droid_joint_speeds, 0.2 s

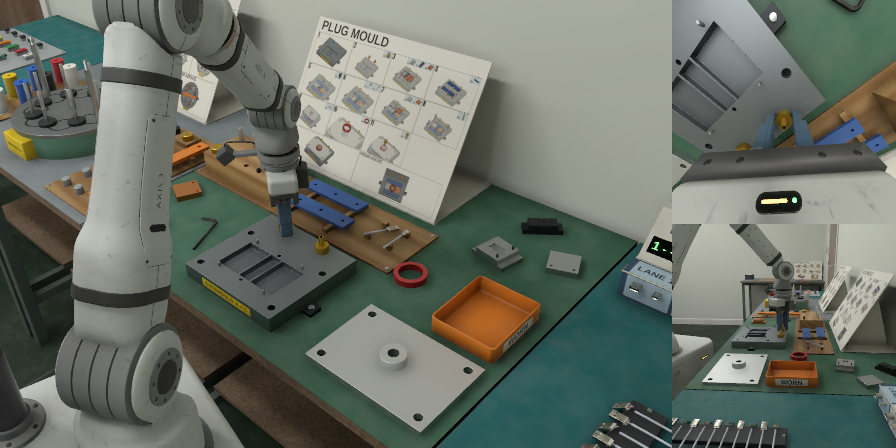R joints -38 22 114 0 43 62, 426 291 42, 0 0 -100, 40 92 0, 24. Torso joints 365. Camera -23 -626 729, 43 71 -56, 84 -54 -4

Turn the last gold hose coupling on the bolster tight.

[0.01, 0.01, -0.01, 0.01, 0.01, 2.01, 1.00, 0.000]
